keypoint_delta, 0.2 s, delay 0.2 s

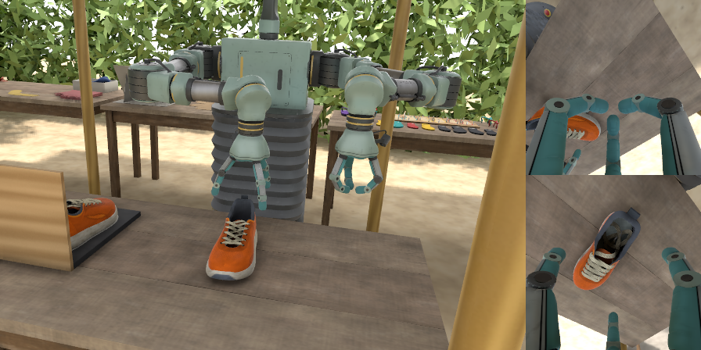R -19 378 985, 0 100 0, 100 0 -7, 142, tips 0 -82 147, 71 41 146, -71 41 147. L 221 342 925, 0 100 0, 88 0 -47, 17, tips 0 16 132, 14 -8 132, -14 -8 132. Base. Camera 535, 1 32 95, 100 -5 0

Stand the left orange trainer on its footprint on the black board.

R498577499500500502500500500i500500500m500500500 L500500500t500500500i500500500m500500500 B500500500
